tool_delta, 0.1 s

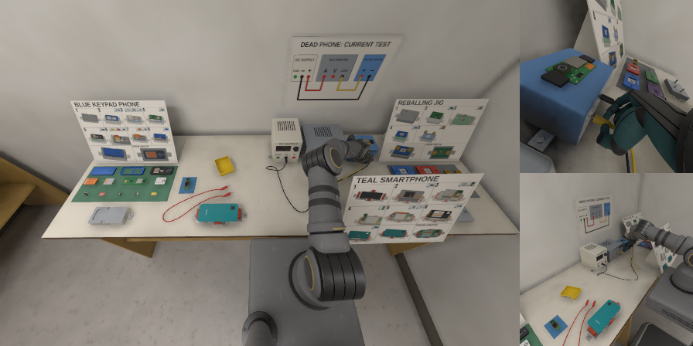R 491 701 563, -3 91 40, 100 6 -8, 1, tips 11 30 90, 16 49 93, 6 38 53. Base. Camera 737, 0 82 57, 100 0 0

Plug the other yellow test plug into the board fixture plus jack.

R508497504497499506499t504521486i504479483m500500500 B500500500
